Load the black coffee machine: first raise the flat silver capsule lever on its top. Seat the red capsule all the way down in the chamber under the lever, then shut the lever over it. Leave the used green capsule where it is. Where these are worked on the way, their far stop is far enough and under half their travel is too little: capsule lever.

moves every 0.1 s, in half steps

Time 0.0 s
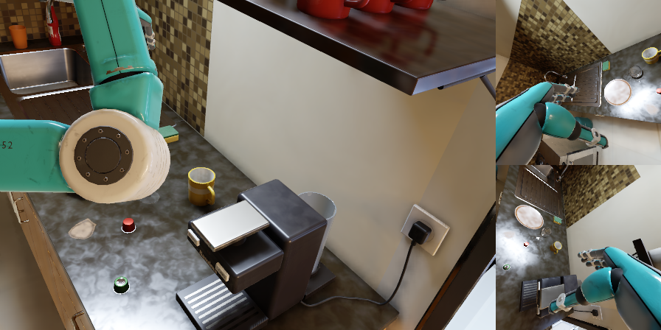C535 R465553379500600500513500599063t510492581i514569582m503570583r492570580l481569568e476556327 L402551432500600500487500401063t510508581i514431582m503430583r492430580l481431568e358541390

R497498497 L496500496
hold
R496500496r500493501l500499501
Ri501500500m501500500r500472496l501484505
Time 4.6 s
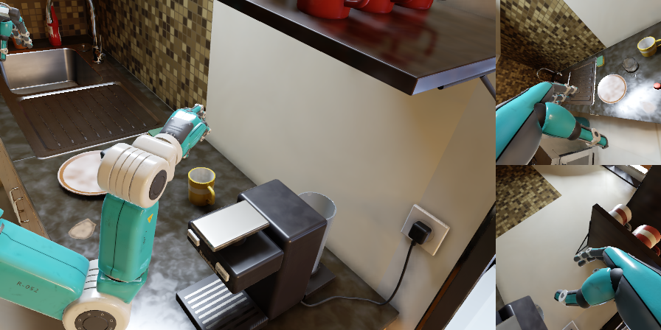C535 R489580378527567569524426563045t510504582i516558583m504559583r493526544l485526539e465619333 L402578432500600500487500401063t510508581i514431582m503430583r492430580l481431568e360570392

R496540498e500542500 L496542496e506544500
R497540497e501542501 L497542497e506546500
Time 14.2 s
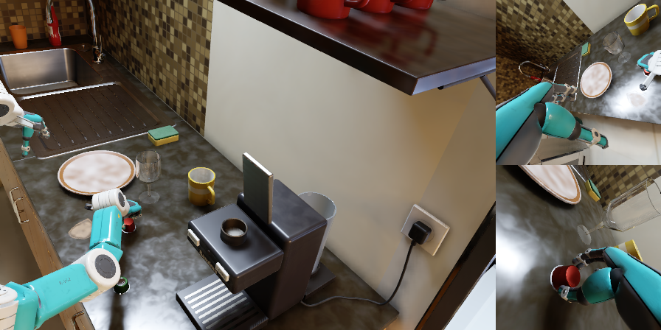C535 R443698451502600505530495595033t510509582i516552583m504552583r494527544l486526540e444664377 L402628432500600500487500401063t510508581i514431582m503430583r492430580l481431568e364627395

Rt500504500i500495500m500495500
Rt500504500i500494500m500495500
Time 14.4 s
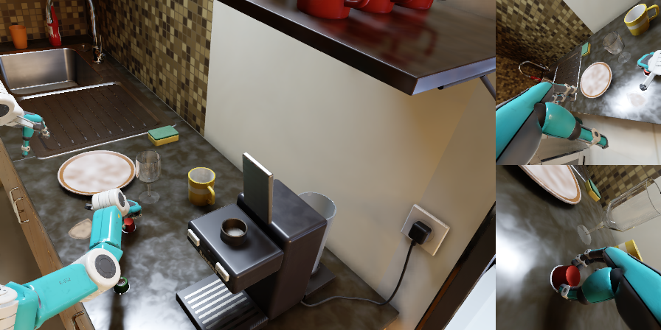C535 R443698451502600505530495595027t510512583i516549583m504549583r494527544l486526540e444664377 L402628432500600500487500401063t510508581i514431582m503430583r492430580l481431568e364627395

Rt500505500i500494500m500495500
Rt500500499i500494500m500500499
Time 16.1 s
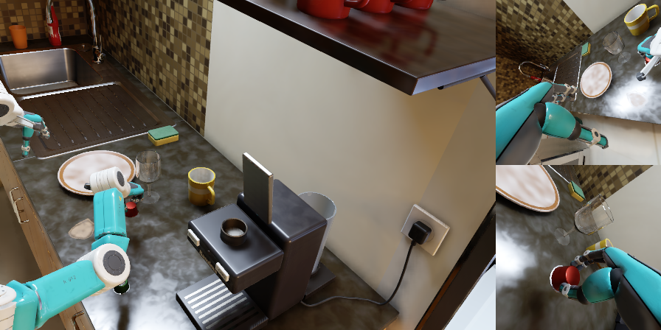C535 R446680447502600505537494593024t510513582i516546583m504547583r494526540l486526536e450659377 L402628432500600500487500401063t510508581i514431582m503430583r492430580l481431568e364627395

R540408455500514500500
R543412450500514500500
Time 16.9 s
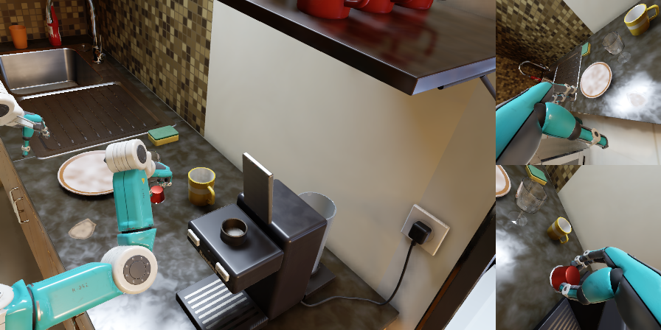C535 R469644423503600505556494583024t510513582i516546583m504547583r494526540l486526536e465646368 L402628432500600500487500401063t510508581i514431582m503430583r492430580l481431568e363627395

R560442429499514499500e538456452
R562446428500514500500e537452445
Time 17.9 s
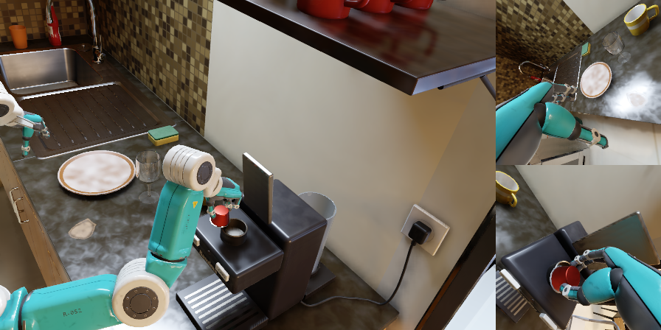C535 R505625389504600504573495568024t509512582i516546583m504547583r494527539l486527535e475632347 L402628432500600500487500401063t510508581i514431582m503430583r492430580l481431568e363627395

R523508498
Rt502508499m499495498
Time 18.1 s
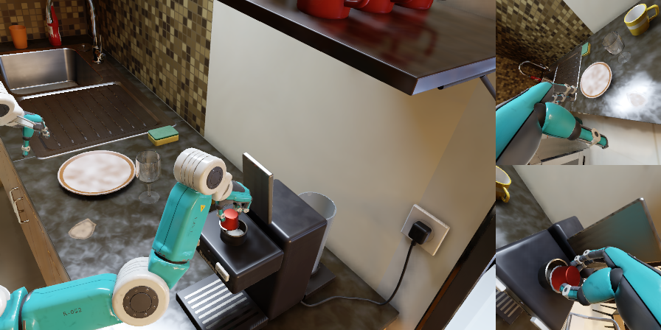C535 R508626389504600503574495567024t509512582i516546583m504547583r494527539l486527535e475632347 L402628432500600500487500401063t510508581i514431582m503430583r492430580l481431568e363627395

hold
hold
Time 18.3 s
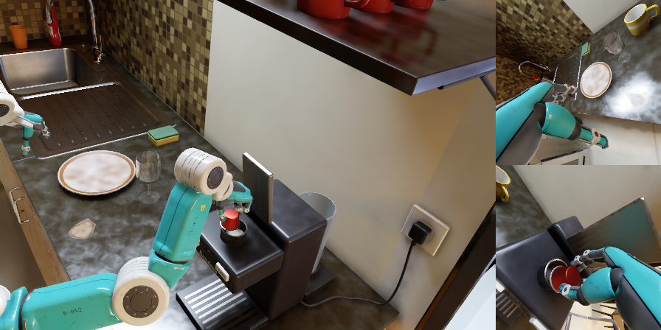C535 R508626389504600503574495567024t510512582i516546583m504547582r494527539l486527535e475632347 L402628432500600500487500401063t510508581i514431582m503430583r492430580l481431568e363627395

hold
hold
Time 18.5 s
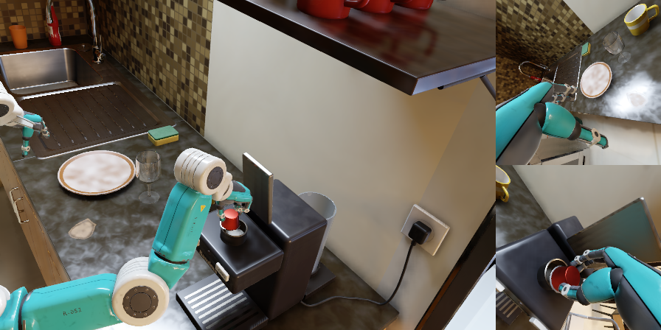C535 R508626389504600503574495567024t511512582i516546583m503546582r494527539l486527535e475632347 L402628432500600500487500401063t510508581i514431582m503430583r492430580l481431568e363627395

R494500500
hold
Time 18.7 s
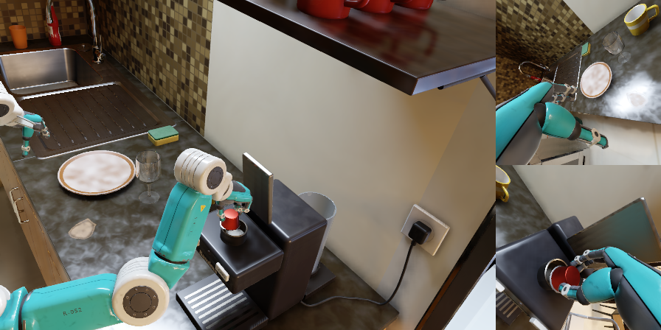C535 R508626389504600503574495567024t511512582i516546583m503546582r494527539l486527535e475632347 L402628432500600500487500401063t510508581i514431582m503430583r492430580l481431568e363627395

R496498498
Rt499509498m501497499
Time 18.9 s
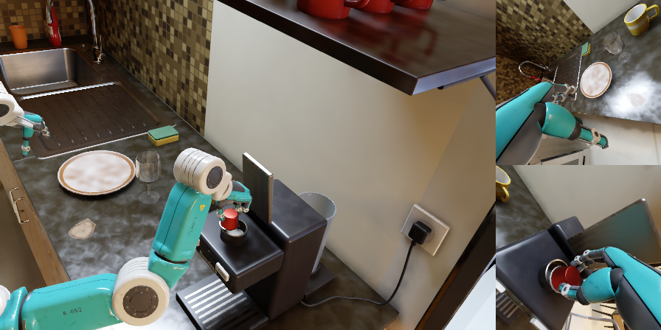C535 R508626389504600503574495567024t511512582i516546583m503546582r494527539l486527535e475632347 L402628432500600500487500401063t510508581i514431582m503430583r492430580l481431568e363627395

hold
R499500499
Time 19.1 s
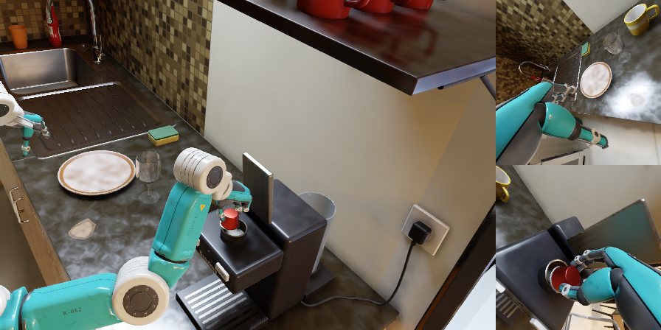C535 R508626389504600503574495567024t510512582i516546583m504547582r494527539l486527535e475632347 L402628432500600500487500401063t510508581i514431582m503430583r492430580l481431568e363627395

R504506504
R511512509501500501500
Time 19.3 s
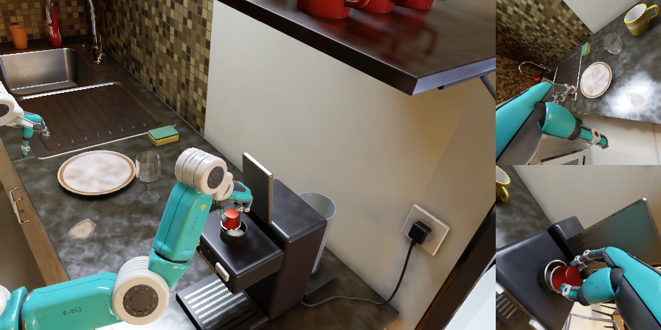C535 R509626390504600503574495567024t510512582i516546583m505547582r494527539l486527535e475632348 L402628432500600500487500401063t510508581i514431582m503430583r492430580l481431568e363627395

R511516509
R504520504t501508499m499495499
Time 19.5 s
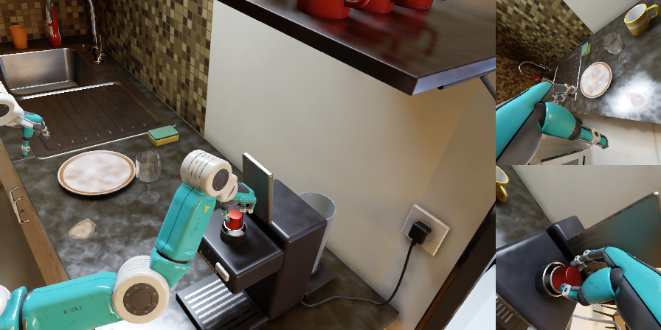C535 R510628391503600504574495567024t509512582i516546583m505547582r494527539l486527535e474632348 L402628432500600500487500401063t510508581i514431582m503430583r492430580l481431568e363627395

R500526500
R497530497
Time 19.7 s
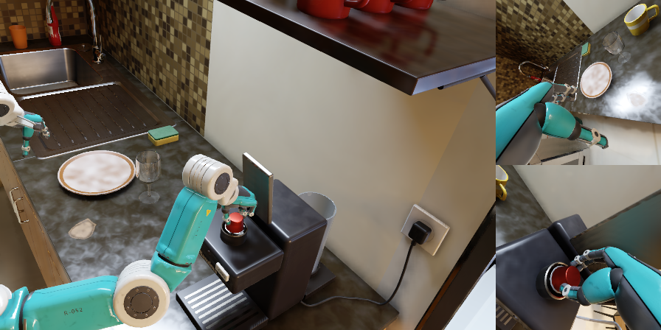C535 R511631392503600504574495567024t510512582i516546583m504547582r494527539l486527535e475634347 L402628432500600500487500401063t510508581i514431582m503430583r492430580l481431568e363627395

R496526496
R494520497t501507499i499497499m500497499
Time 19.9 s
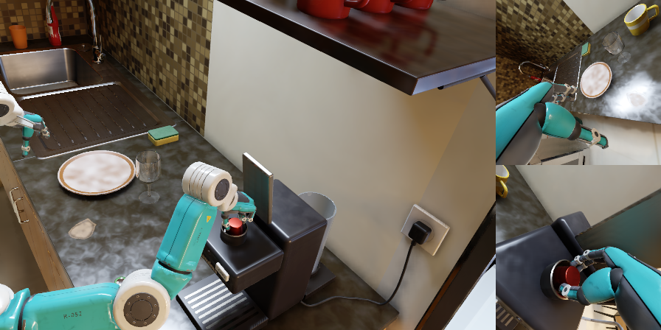C535 R511634391504600504574495567024t510512582i516546583m504547582r494527539l486527535e476635344 L402628432500600500487500401063t510508581i514431582m503430583r492430580l481431568e363627395

R496510498t500502500i500499500m500499500
R497504497t500498500i500501500m500501500
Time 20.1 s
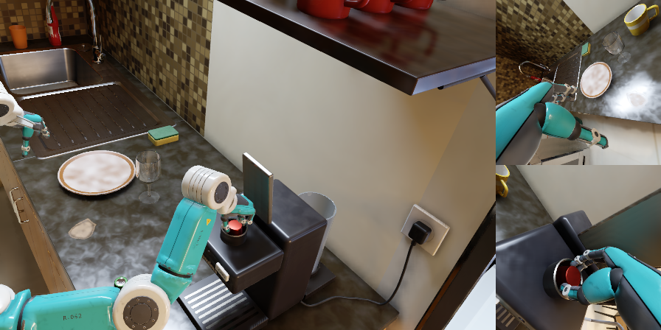C535 R511635391504600504574495567024t509513582i516546583m504547582r494527539l486527535e476636343 L402628432500600500487500401063t510508581i514431582m503430583r492430580l481431568e363627395

Rt500496500i500503500m500503500
Rt500495500i500504500
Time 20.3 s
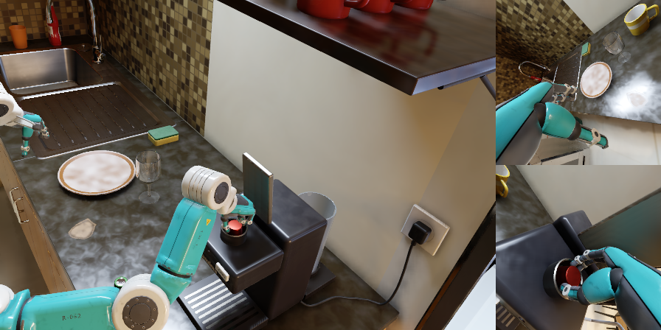C535 R511635391504600504574495567024t509513582i516546583m504548582r494527539l486527535e476636343 L402628432500600500487500401063t510508581i514431582m503430583r492430580l481431568e363627395

hold
R497500497t501495500m500503501
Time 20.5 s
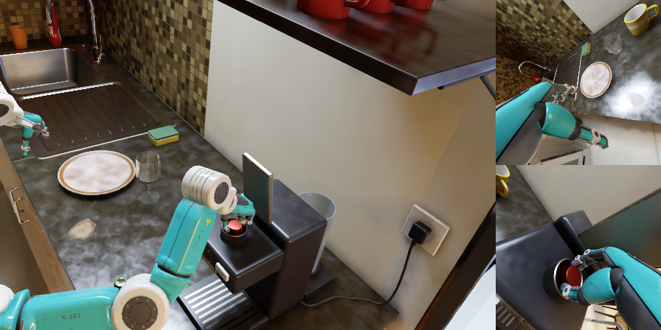C535 R511635391504600504574495567024t509513582i516546582m504548581r494527539l486527535e476636343 L402628432500600500487500401063t510508581i514431582m503430583r492430580l481431568e364627395

R497488497502500496500t501494500i500504500
R493476495506502492500t501491500i500510500m500506501
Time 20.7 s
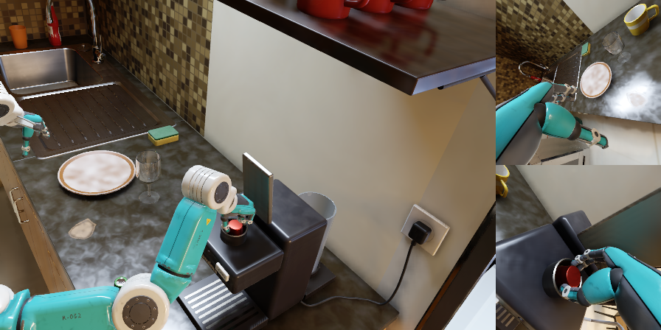C535 R511634391504600504574494567029t510510582i516548583m504550582r494527539l486527535e476636344 L402628432500600500487500401063t510508581i514431582m503430583r492430580l481431568e364627395

R484464488513504485500t501494500r500499502l500500501
R476458479518504481500t500499500i500504500r500499503l500500502
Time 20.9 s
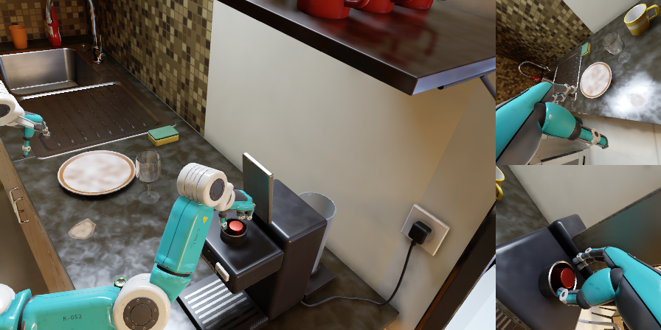C535 R510631391510599508575487565039t510505582i516555583m504553583r494527540l486527536e476635342 L402628432500600500487500401063t510508581i514431582m503430583r492430580l481431568e363627395

R480470483512502486500t500502500i500499500
Rr500500502l500500502
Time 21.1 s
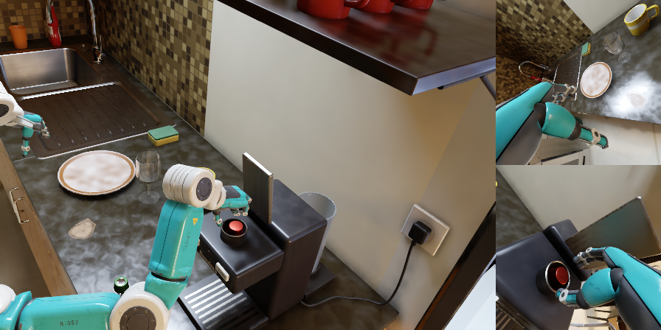C535 R508628389515598513574480564039t510505582i516555583m504554583r494526541l486527537e476635339 L402628432500600500487500401063t510508581i514431582m503430583r492430580l481431568e363627395

hold
Rt500501500r500500501
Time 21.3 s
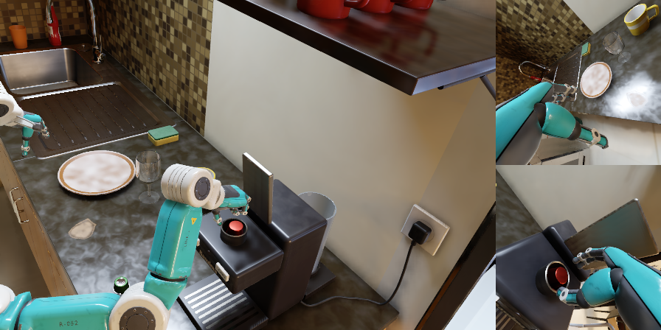C535 R508627389516598513574480564037t510507582i516554583m504554583r494526543l486527538e476635339 L402628432500600500487500401063t510508581i514431582m503430583r492430580l481431568e363627395

Rl500499501
Rl500499501
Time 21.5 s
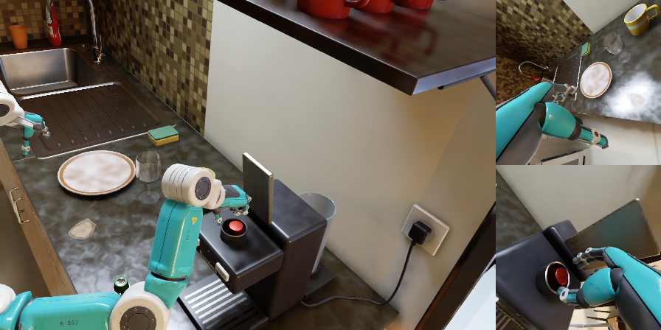C535 R508627389516598513574480564037t510507582i516554583m504554583r494526543l486526539e476635339 L402628432500600500487500401063t510508581i514431582m503430583r492430580l481431568e363627395

R496498496
hold
hold
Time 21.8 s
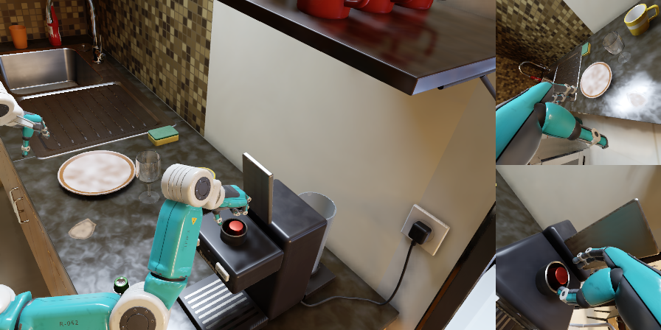C535 R508627389516598513574480564037t510507582i516554583m504554583r494526543l486526539e476635339 L402628432500600500487500401063t510508581i514431582m503430583r492430580l481431568e363627395

R493476493508502490500t500494500i500506500m500506500
R491450490515504484500t500487500i500511500m500513500
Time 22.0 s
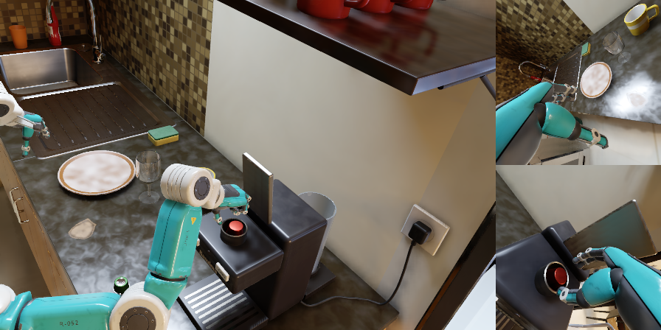C535 R508626389518597515574477563039t510507582i516555583m504556583r494526543l486526539e476635339 L402628432500600500487500401063t510508581i514431582m503430583r492430580l481431568e363627395

R486434488518504478500
R486428488521504476500t500493500i500508500
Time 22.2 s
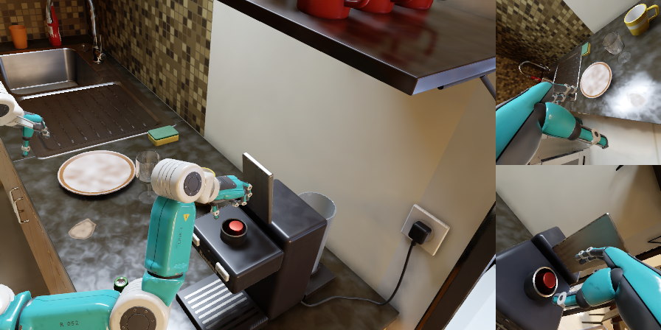C535 R507619388526594521573467560057t510497582i516563583m504565583r494526543l486526539e476634340 L402628432500600500487500401063t510508581i514431582m503430583r492430580l481431568e363627395

R488426489522504474500
R490426492521504476500
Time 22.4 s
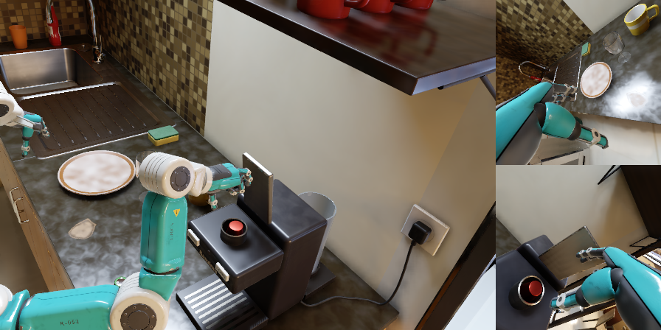C535 R506611387535590528570456556062t510495582i516567583m504567583r494526543l486526539e476633342 L402628432500600500487500401063t510508581i514431582m503430583r492430580l481431568e363627395

R510436508518506478500
R531452523515504481500
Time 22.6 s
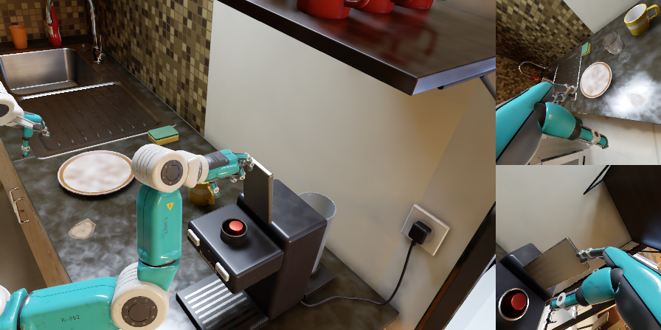C535 R507604388543584533567446551062t510495582i516567583m504567583r494526543l486526539e475631345 L402628432500600500487500401063t510508581i514431582m503430583r492430580l481431568e363627395

R542486532509502489500
R538518530
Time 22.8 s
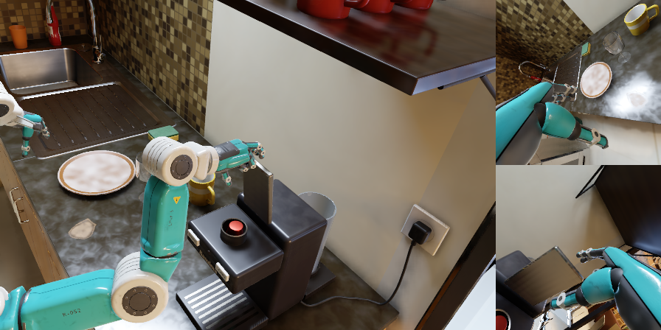C535 R511601391546581535565442549062t510495582i516567583m504567583r494526543l486526539e474630348 L402628432500600500487500401063t510508581i514431582m503430583r492430580l481431568e363627395

R520536517
R500540497e512524460
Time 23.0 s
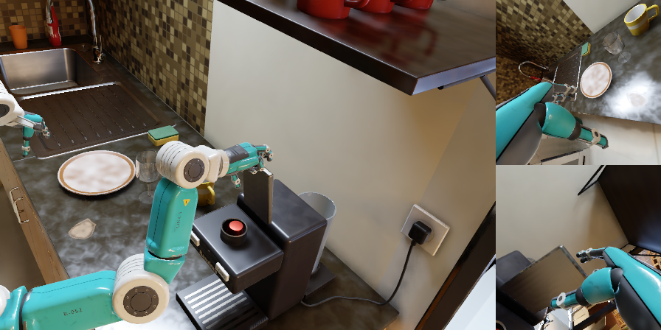C535 R515605394547581535565441548062t510495582i516567583m504567583r494526543l486526539e475632347 L402628432500600500487500401063t510508581i514431582m503430583r492430580l481431568e363627395

R476532476501494499500
R458520460500488500500
